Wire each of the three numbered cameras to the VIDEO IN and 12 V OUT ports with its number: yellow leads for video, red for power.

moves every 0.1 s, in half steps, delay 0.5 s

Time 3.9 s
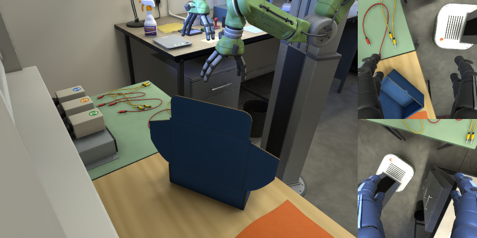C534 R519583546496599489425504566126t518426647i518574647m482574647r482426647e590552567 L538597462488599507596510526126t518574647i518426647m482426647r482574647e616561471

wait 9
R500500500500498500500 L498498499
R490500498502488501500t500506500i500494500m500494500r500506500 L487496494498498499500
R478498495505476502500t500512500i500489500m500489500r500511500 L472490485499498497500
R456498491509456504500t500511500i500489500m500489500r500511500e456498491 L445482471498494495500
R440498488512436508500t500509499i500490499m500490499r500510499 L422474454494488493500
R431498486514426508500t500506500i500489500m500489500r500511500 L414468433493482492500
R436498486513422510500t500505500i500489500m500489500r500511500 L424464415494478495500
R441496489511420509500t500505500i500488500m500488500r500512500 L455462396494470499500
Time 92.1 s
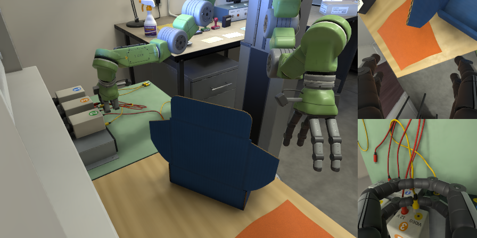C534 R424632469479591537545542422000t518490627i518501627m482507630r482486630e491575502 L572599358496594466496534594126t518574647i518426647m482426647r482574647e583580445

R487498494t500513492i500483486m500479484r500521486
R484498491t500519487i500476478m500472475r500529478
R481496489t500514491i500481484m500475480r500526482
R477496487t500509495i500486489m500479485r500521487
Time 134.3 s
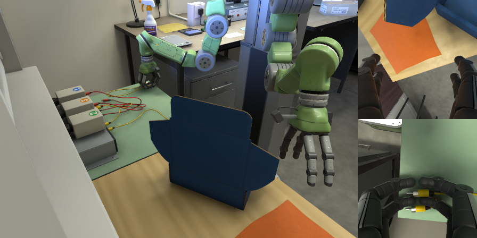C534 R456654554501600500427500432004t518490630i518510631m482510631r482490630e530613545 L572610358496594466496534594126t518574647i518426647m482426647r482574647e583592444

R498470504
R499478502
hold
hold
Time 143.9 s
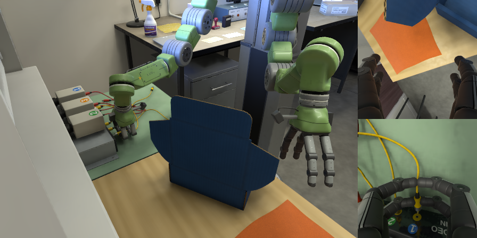C534 R441651448485595527553531421000t518494631i518507630m482511629r482489629e496585494 L572611358496594466496534594126t518574647i518426647m482426647r482574647e583592444

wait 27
R496496500502504496500
R493494497505506494500
R491494496
R491498496501502498500
R489498495
R485498493
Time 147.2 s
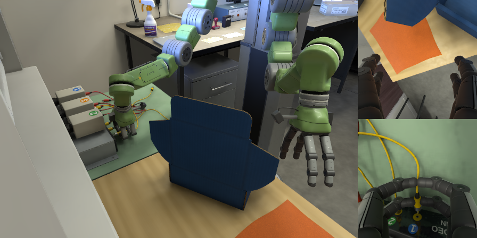C534 R441651449485595527553531421000t518494631i518507630m482511629r482489629e495584493 L572611358496594466496534594126t518574647i518426647m482426647r482574647e583592444

R484498493
R480498491
R476498489
R478496490
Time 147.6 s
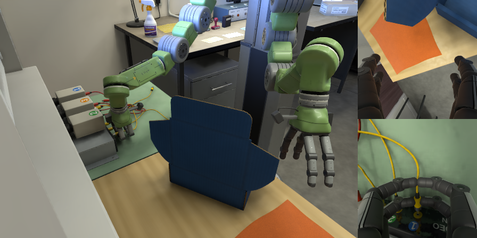C534 R439650447489595530552531420000t518494631i518507630m482511629r482489629e491579490 L572611357496594466496534594126t518574647i518426647m482426647r482574647e583592444

R482494492r500526481
hold
R486496496
R491494500
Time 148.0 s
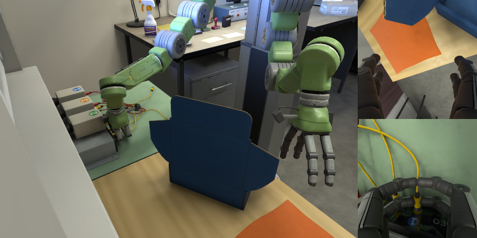C534 R437651446489595530552531420000t518494631i518507630m482510629r482489629e488571486 L573610358496594466496534594126t518574647i518426647m482426647r482574647e583592444

R497494503
R502496505
R502496505
hold
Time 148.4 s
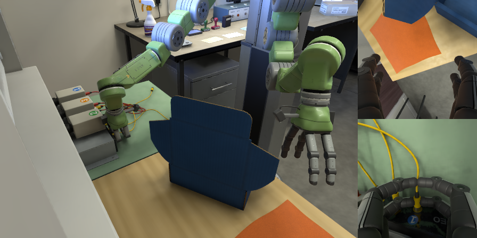C534 R437651445489595530551531420000t518494631i518507630m482510628r482489628e487569485 L573610358495594466496534594126t518574647i518426647m482426647r482574647e583592444

hold
R501498503500500500500
hold
hold
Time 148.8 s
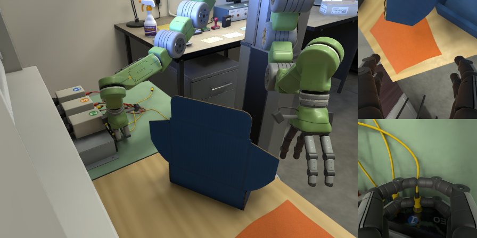C534 R437651446488595529552531420000t518494631i518507630m482510628r482489628e490576488 L572611357496594466496534594126t518574647i518426647m482426647r482574647e583592444

hold
Rm500474481
Rt500514488i500477482m500479486r500521486
Rt500501495i500494494m500493496r500507496
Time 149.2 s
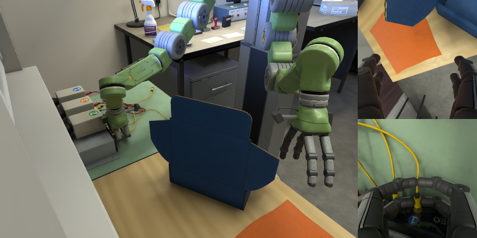C534 R437651446488595529552531420000t518494631i518507630m482510628r482489629e490576488 L572611357496594466496534594126t518574647i518426647m482426647r482574647e583592444

Rt500489499i500509499m500506501r500494501
Rt500487501i500514501m500509502r500491502
Rt500487502i500515502m500510502r500491502
Rt500495500i500508501m500506501r500494501
Ri500502500m500502500r500499500
R503496503t500501500
R505486502m500499500
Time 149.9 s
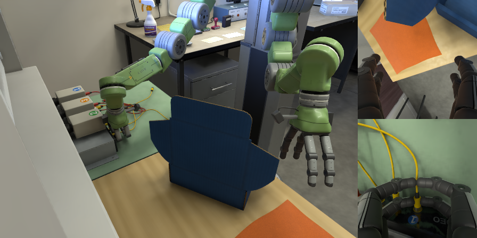C534 R437651446488595529552531420005t518488629i518509628m482513629r482486629e490576488 L572611358496594466496534594126t518574647i518426647m482426647r482574647e583592444

R509474500498500499500
R523466508491498500500
R537462521483496503500
R550466529477488507500
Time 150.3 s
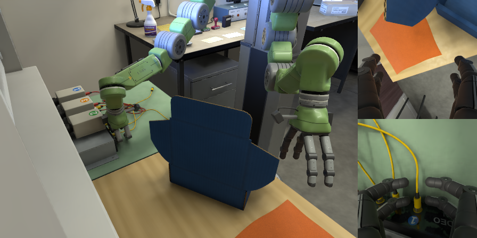C534 R437651446488595530552531420024t518480630i518520630m482520630r482480631e490576488 L572611358496594466496534594126t518574647i518426647m482426647r482574647e583592444

R565470532473464512500
R579480534473440516500
R586486533478424519500
R588490529485414518500
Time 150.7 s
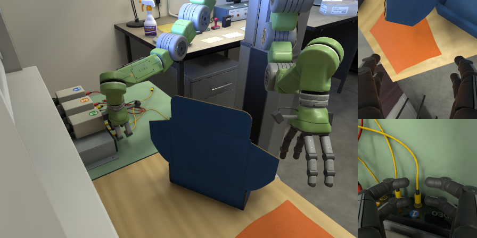C534 R440645446488596525552528419023t518480631i518520630m482519630r482480630e495585495 L572611357496594466496534594126t518574647i518426647m482426647r482574647e583592444

R587496526498410510500
R588502524509410504500
R587508522520410496500
R588514520526410490500
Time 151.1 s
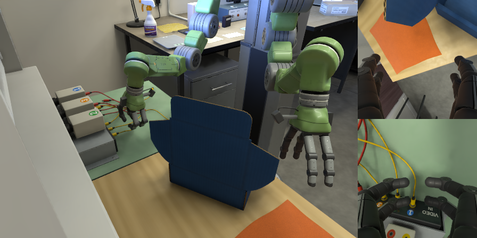C534 R454640451475597500573519434023t518480631i518520630m482519630r482480630e513602516 L572610358496594466496534594126t518574647i518426647m482426647r482574647e583592444

R588518518529408485500
R587520516530410483500
R584522514527414484500
R576526512522422486500
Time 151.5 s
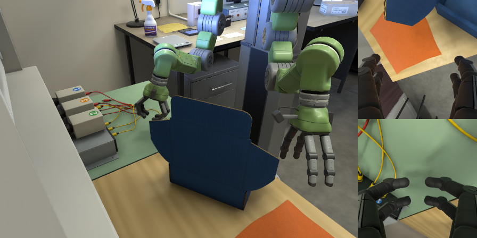C534 R472639456474595483597524491023t518480631i518520630m482519630r482480630e524606530 L572610358496594466496534594126t518574647i518426647m482426647r482574647e583592444

R552530511513446491500
R525532507506474496500
R509522504501492498500
hold
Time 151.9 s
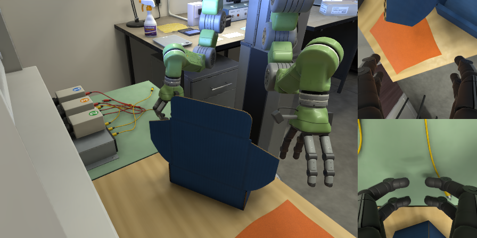C534 R491643459493599493582510556023t518480631i518520630m482519630r482480630e526603530 L572611358496594466496534594126t518574647i518426647m482426647r482574647e583592444

R499500502
R499498502500500500500
hold
hold
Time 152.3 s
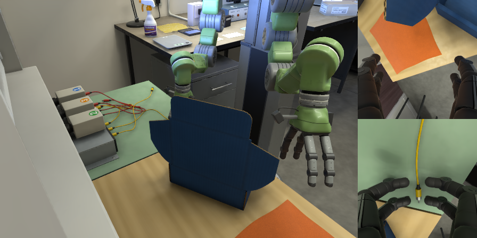C534 R500649461499600501560500580023t518480631i518520630m482519630r482480630e527604531 L572611358496594466496534594126t518574647i518426647m482426647r482574647e583592444

hold
hold
R501508503
R501516503t500504498i500493497m500493497r500507497
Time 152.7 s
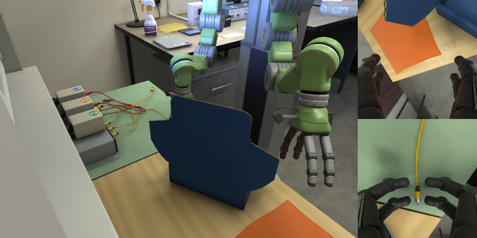C534 R500650460500600500560500580023t518480631i518520630m482519630r482480630e527604531 L572611358496594466496534594126t518574647i518426647m482426647r482574647e583592444

R499520502t500502500i500498500m500498500r500502500
R499520502t500504498i500494498m500494498r500506498
R499514502t500509496i500487494m500487494r500513494
R501510503t500501500i500499500m500498500r500502500
Rt500497502i500505503m500505503r500495503
Rt500495503m500506503r500494503
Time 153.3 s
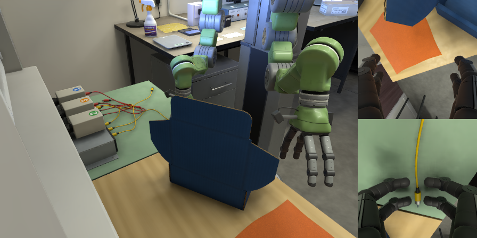C534 R500653461500600501560500580017t518483630i518516629m482516629r482484629e527604531 L572611358496594466496534594126t518574647i518426647m482426647r482574647e583592444

Rm500506503
Rm500503501r500498501
Rt500504501i500498501m500498501r500502501
R501502503t500506500i500496500m500495500r500504500
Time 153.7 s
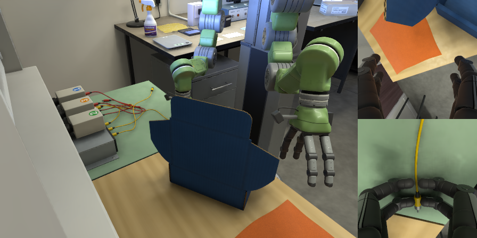C534 R500655460500600500560500580011t518486629i518513628m482513629r482487629e527605531 L572610358496594466496534594126t518574647i518426647m482426647r482574647e583592444

R501504503i500495500r500505500
Rt500503500i500495500m500495500r500505500
R500504504t500503500i500495500m500495500r500505500
Ri500495500m500501500r500499500
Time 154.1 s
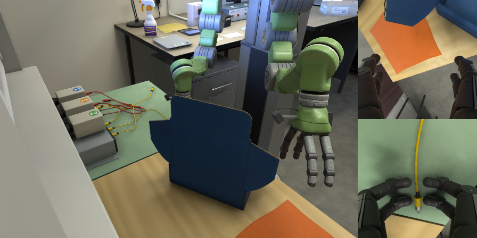C534 R500655460500600500560500580016t518484631i518516630m482517631r482483631e527605531 L572611358496594466496534594126t518574647i518426647m482426647r482574647e583592444

Rt500503500i500495500m500501500r500499500
Rt500503500i500495500
Rt500504500i500495500
Rt500504500i500495500
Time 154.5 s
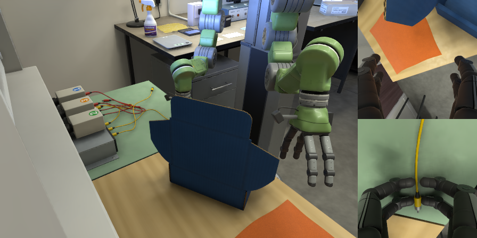C534 R500655460500600500560500580004t518490630i518511630m482513631r482487631e527605531 L572610358496594466496534594126t518574647i518426647m482426647r482574647e583592444

Rt500499500i500499500
Rt500507495i500488493m500488494r500512494
Rt500514489i500478483m500478485r500522485
R501500503t500519485i500472476m500472478r500528478
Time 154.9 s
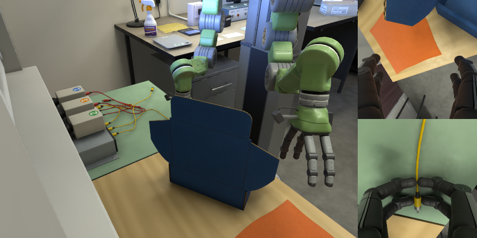C534 R500655460500600500560500580000t518492631i518508631m482514631r482486631e527605531 L572610358496594466496534594126t518574647i518426647m482426647r482574647e583592444

R499492502i500474478m500473480r500527480
R499480502500502500500i500475479m500474481
R493468501498508499500
R472454498496530500500
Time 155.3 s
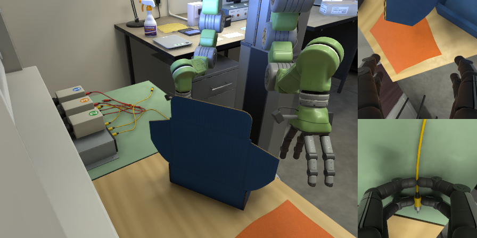C534 R500655461500600500560500580000t518495629i518504629m482511629r482489629e527605531 L572611358496594466496534594126t518574647i518426647m482426647r482574647e583592444

R450444495490554502500
R432444491479572502500
R421450490471580500500
R418456491470584498500
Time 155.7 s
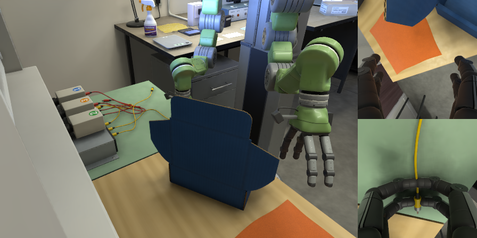C534 R500652460500600500562500579000t518495629i518504629m482511628r482489629e527604531 L572611358496594466496534594126t518574647i518426647m482426647r482574647e583592444

R417460489475584493500
R419468485488584483500
R418476482501584474500
R417484480513584466500
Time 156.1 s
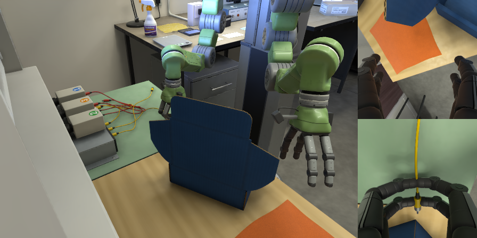C534 R486641458497599487591508541000t518495629i518504629m482511628r482489629e524604530 L572611357496594466496534594126t518574647i518426647m482426647r482574647e583592444

R417488480518584464500
R417488480516584470500
R420486479511580476500
R429492477504560486500
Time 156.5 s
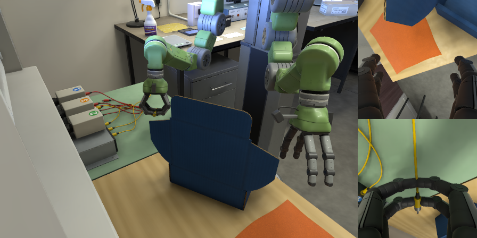C534 R469634455497598480598499480000t518495629i518504629m482511628r482489629e515602523 L572610358496594466496534594126t518574647i518426647m482426647r482574647e583592444

R439498475499536497500
R455504478497516501500
R471504482
R487504490
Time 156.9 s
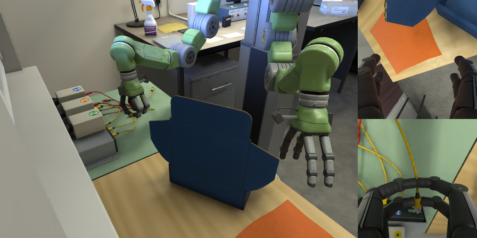C534 R451632450511599489567484427000t518495629i518504629m482511628r482489629e497592510 L572611357496594466496534594126t518574647i518426647m482426647r482574647e583592444

hold
R501498503499500502500
hold
hold
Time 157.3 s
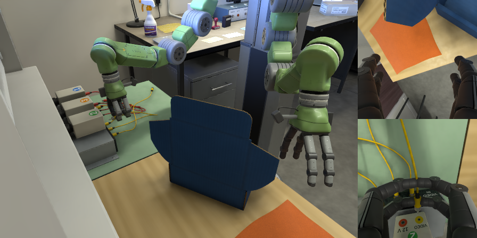C534 R441633445512598487553483417000t518495629i518504629m482511628r482489629e489587505 L572610358496594466496534594126t518574647i518426647m482426647r482574647e583592444

hold
R496496498501496498500
R491494496502492495500
R488494497
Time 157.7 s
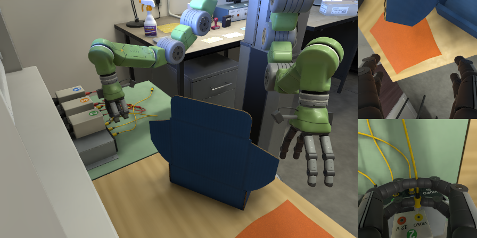C534 R440633445511598487553483417000t518495629i518504629m482511628r482489629e489587505 L572610358496594466496534594126t518574647i518426647m482426647r482574647e583592444

R490498498501498498500
R489500495
R488498492
R484498491
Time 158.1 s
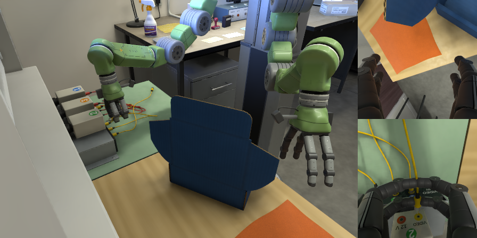C534 R439632444513598488555483418000t518495629i518504629m482511628r482489629e487585503 L572610358496594466496534594126t518574647i518426647m482426647r482574647e583592444

R484498493
R480496491
R480496491
R482494492
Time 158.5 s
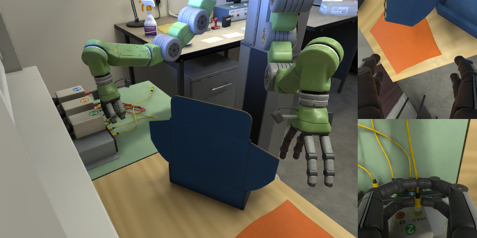C534 R437632443514598489555482419000t518495629i518504629m482511628r482489629e484582501 L572610358496594466496534594126t518574647i518426647m482426647r482574647e583592444

R484496493
R488496497
R494494499
R498496504
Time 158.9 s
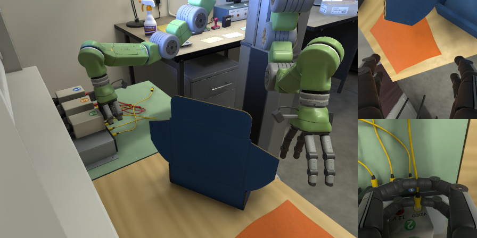C534 R435633442515598489555482418000t518495629i518504629m482511628r482489629e482579500 L573610358496594466496534594126t518574647i518426647m482426647r482574647e583592444

R504494506
hold
R503496503
hold
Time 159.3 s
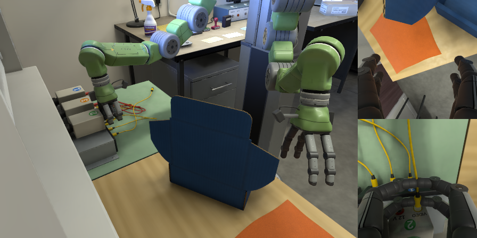C534 R435633442514598488555482418000t518495629i518504629m482511628r482489629e483580500 L573610358496594466496534594126t518574647i518426647m482426647r482574647e583592444

hold
hold
hold
hold
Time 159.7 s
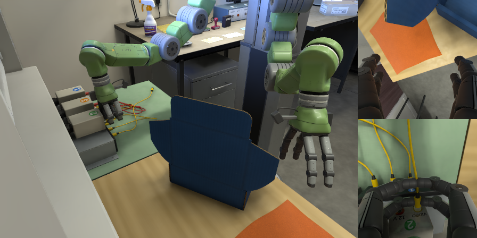C534 R435632442514598488555483419000t518495629i518504629m482511628r482489629e483581501 L572611357496594466496534594126t518574647i518426647m482426647r482574647e583592444

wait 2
Rt500517487r500526481
Rt500510492i500483487m500481488r500519488
Rt500497499i500500497m500496497r500504497
Rt500487503i500514501m500507502r500493501
Rt500486503i500517502m500509502r500491501
Rt500488502i500516502m500509502r500491502
Rt500496499i500507501m500505501r500495501
Ri500501500m500501500r500499500
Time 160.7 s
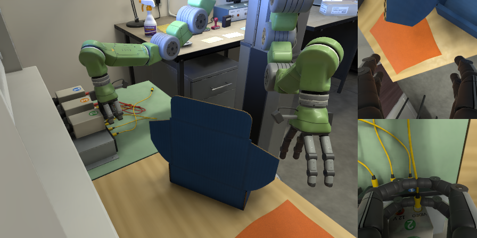C534 R436632442514598489555483419000t518494629i518504629m482511629r482489629e483581501 L572611358496594466496534594126t518574647i518426647m482426647r482574647e583592444

R501496503t500501500i500498500
R501486507r500501500
R504474511
R518462523499500508500
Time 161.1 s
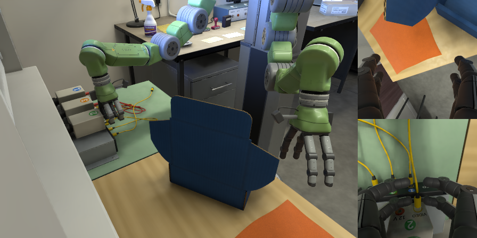C534 R436632442514598489555483419025t518479631i518521630m482520631r482480631e484581501 L572610358496594466496534594126t518574647i518426647m482426647r482574647e583592444

R532456541495502515500
R517466569488510525500
R490478594482516529500
R468488609481520531500
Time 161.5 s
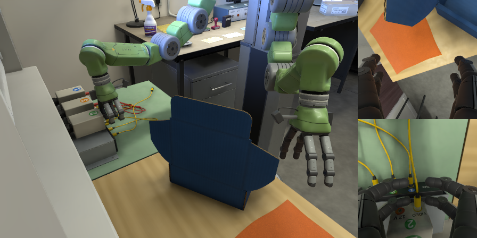C534 R436631443514598488555482419023t518480631i518520630m482520631r482480630e484581501 L572611358496594466496534594126t518574647i518426647m482426647r482574647e583592444

R456494612483522532500
R451500612488522525500
R452504610496524518500
R453510608506524507500
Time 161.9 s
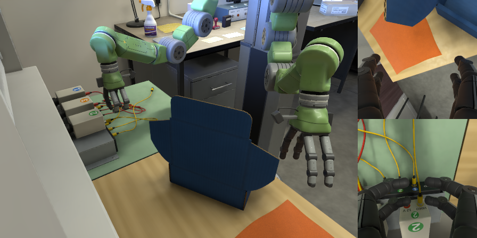C534 R439623453499598482554485417023t518480631i518519630m482520631r482481631e494593513 L572611357496594466496534594126t518574647i518426647m482426647r482574647e583592444

R455518605513524495500
R455534605518522484500
R456550601521522474500
R459564596520520470500
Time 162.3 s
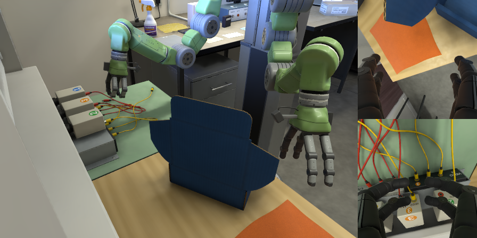C534 R429622476476594474543486411023t518480631i518519630m482520631r482481631e502602528 L572610358496594466496534594126t518574647i518426647m482426647r482574647e583592444

R460572587518518471500
R468574575513514477500
R475570561509512484500
R488554536505508494500
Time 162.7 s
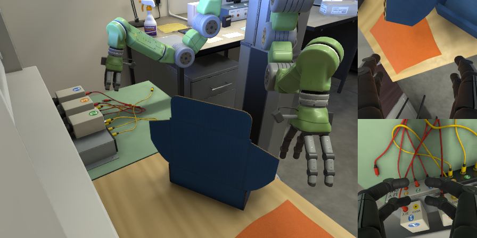C534 R420628498479597486527492404023t518480631i518519630m482520631r482481631e496600532 L572610358496594466496534594126t518574647i518426647m482426647r482574647e583592444

R495536515503504499500
R501518503
hold
hold
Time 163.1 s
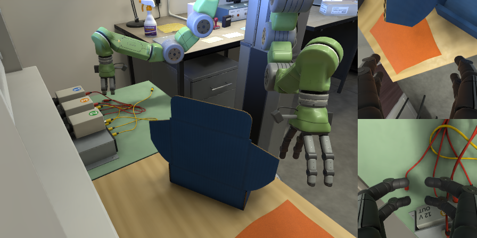C534 R413643516498600498515498401023t518480631i518519630m482520631r482481631e487597535 L572610358496594466497534594126t518574647i518426647m482426647r482574647e583592444

hold
hold
hold
hold
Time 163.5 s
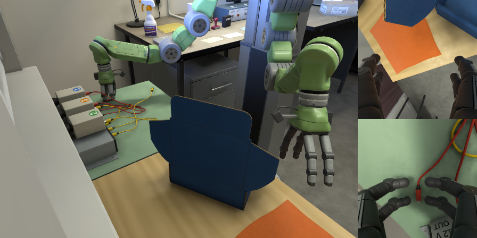C534 R411650519500600500512500401023t518480631i518519630m482520631r482481631e486597535 L572610358496594466496534594126t518574647i518426647m482426647r482574647e583592444

R503498499
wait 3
R500506500i500499500m500499500r500501500
R500514500t500505498i500493497m500492497r500508497
R502518501500498500500t500502499i500498500m500498500r500502500
